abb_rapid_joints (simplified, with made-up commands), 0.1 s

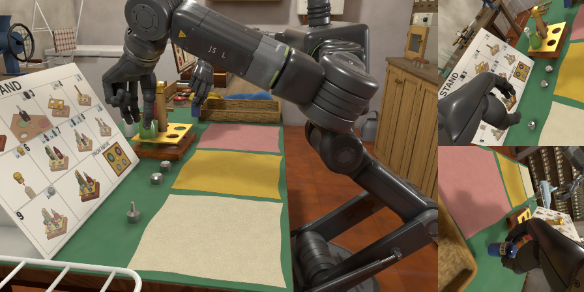R joints 103 67 -94 129 100 -46 -51, 413 -146 90, 43 7 -90, -17 99 0, 27, tips 15 25 124, 24 67 126, 6 66 125, -10 41 57, -21 40 52. L joints 94 73 -61 83 109 -85 -37, 500 419 193, 0 0 -100, -64 77 0, 36, tips 15 -21 124, 23 -72 126, 6 -72 125, -10 -40 66, -21 -39 60. Torso joints 192. Base. Camera 365 1066 385, -2 -93 -36, -100 3 0
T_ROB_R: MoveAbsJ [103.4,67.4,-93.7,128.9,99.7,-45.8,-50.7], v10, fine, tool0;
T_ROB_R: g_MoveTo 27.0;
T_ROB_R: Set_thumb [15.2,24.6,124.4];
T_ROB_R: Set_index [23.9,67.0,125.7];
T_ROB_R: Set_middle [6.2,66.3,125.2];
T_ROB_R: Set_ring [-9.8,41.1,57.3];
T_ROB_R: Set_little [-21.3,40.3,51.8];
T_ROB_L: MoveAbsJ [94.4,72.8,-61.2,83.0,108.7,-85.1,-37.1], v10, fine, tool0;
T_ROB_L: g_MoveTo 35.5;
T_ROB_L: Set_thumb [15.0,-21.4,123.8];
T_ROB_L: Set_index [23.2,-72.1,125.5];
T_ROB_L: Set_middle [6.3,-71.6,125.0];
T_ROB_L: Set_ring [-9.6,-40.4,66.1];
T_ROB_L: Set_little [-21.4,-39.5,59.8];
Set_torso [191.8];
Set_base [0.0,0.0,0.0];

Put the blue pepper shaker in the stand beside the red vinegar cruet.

T_ROB_R: MoveAbsJ [106.1,66.2,-90.7,128.1,103.5,-49.4,-49.9], v200, fine, tool0;
T_ROB_R: g_MoveTo 12.6;
T_ROB_R: Set_thumb [17.1,42.0,120.3];
T_ROB_R: Set_index [22.7,57.9,123.5];
T_ROB_R: Set_middle [5.9,58.3,122.2];
T_ROB_R: Set_ring [-10.6,41.9,56.7];
T_ROB_R: Set_little [-21.2,41.1,51.2];
T_ROB_L: MoveAbsJ [94.4,72.7,-61.2,82.9,108.7,-85.1,-37.2], v10, fine, tool0;
T_ROB_L: Set_thumb [14.8,-21.4,123.8];
T_ROB_L: Set_middle [6.3,-72.4,125.0];
T_ROB_L: Set_little [-20.4,-39.4,59.0];
